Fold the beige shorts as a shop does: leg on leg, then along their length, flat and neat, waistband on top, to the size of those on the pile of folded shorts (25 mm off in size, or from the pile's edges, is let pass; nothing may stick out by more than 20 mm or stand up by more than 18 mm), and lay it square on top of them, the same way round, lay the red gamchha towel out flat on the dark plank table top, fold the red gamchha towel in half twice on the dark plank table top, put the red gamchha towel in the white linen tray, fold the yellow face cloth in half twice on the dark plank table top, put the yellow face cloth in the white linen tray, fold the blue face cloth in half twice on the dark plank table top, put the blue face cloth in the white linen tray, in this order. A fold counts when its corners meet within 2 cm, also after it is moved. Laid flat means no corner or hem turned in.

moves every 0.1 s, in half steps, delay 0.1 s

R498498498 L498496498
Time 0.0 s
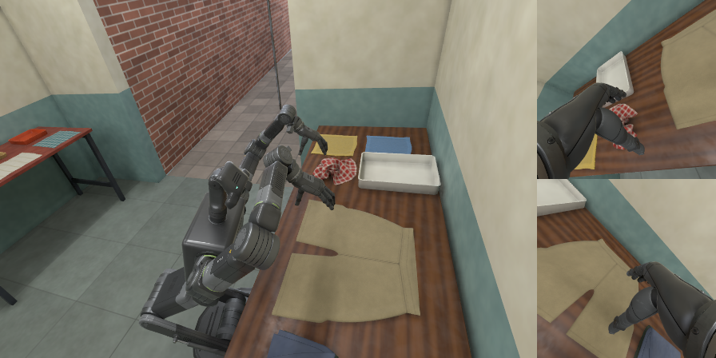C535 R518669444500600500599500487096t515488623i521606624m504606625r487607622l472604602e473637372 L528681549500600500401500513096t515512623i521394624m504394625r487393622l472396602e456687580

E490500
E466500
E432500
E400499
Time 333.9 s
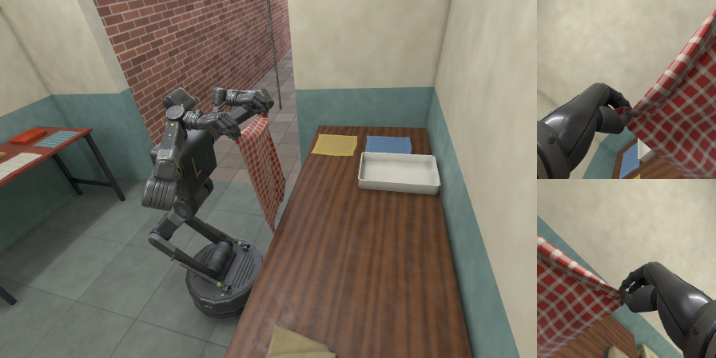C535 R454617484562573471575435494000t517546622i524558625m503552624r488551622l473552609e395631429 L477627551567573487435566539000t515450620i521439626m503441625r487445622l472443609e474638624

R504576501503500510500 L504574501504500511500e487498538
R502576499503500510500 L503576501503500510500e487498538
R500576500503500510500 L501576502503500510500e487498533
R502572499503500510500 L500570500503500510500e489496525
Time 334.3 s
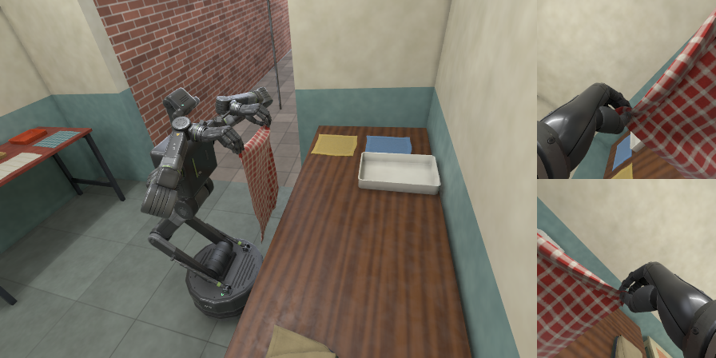C535 R454632484556578473580440493000t517546622i524558625m503552624r488551622l473552609e394635426 L478642550562578489431560540000t515450620i521439626m503441625r487445622l472443609e471637631

R506564498503500510500 L506564498503500510500e494502521
R515562495503500510500 L513560496503500510500e502516512
R527558492502500508500 L523556493502500508500e507526508
R537558490502500508500 L531554490502500508500
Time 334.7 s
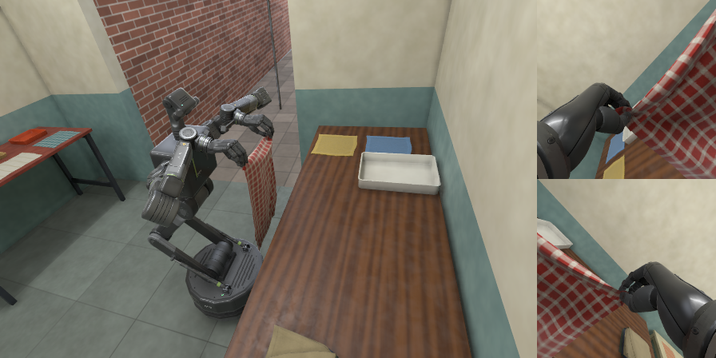C535 R456645483551582474583445491000t517546622i524558625m503552624r488551622l473552609e394642424 L479655550557582491427555541000t515450620i521439626m503441625r487445622l472443609e470638634

R543558489502500508500 L538554488502500508500
R548554485502500508500 L543550489502500508500
R551554484502500508500 L546550487502500508500
R555552482502500508500 L546548485502500508500
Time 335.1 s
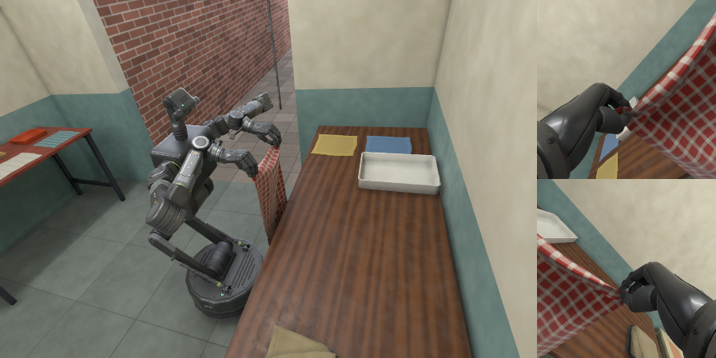C535 R465657481547585476586450491000t517546622i524558625m503552624r488551622l473552609e395649423 L487666547552585493425550543000t515450620i521439626m503441625r487445622l472443609e472645635

R555554482502500508500 L548548485502502508500
R555554482502500508500 L548548485502502508500
R553554483502500508500 L546550487502500508500
R551552484502500508500 L542550487502500508500
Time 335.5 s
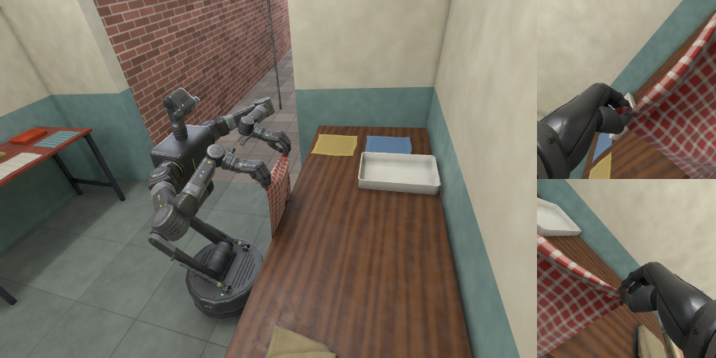C535 R476668477542588477589455490000t517546622i524558625m503552624r488551622l473552609e397656423 L497676544547588494422545544000t515450620i521439626m503441625r487445622l472443609e473652635

R548554485504500507500i496481492 L538550488501500508500
R546554485504500507500 L538548488503500510500
R544554486503500510500 L536548489503500510500
R544554486503500510500 L536548489503500510500
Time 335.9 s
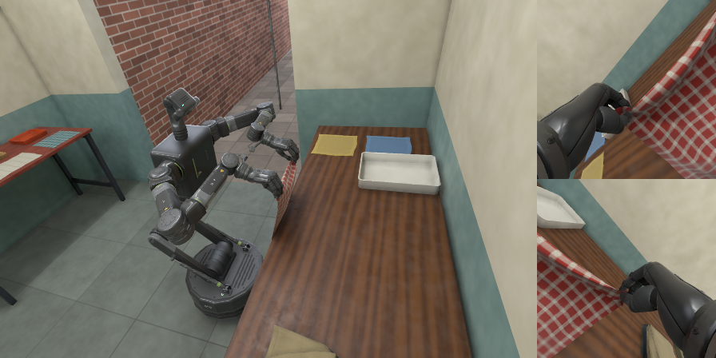C535 R486679474536591480591461489000t517546622i523558626m503552624r488551622l473552609e400662424 L505686542541591496419539545000t515450620i521439626m503441625r487445622l472443609e474658634

R542556487503500510500 L534550489503500510500m501508497
R542554487503500510500 L534548489503500510500
R544552488503500510500 L534548489503500510500
R544554486503500510500 L537546490503500510500r500501500
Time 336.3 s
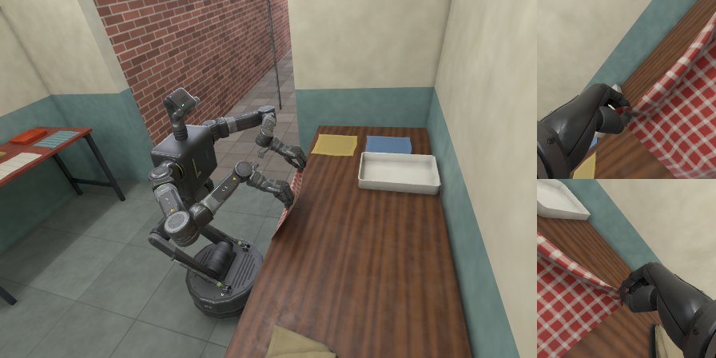C535 R495691471529594482594468488000t517546622i523558626m503552624r488551622l473552609e403667425 L512697539535594498417532545000t515450620i522439626m503442625r487445622l472443609e475663632

R544554486503500510500 L536548489501500510500l500501500
R544554486503500510500 L536548489501500510500
R544552486503500510500e524512517 L536546489504500511500e506512479
R544554486503500510500 L537546490504500511500e507508475
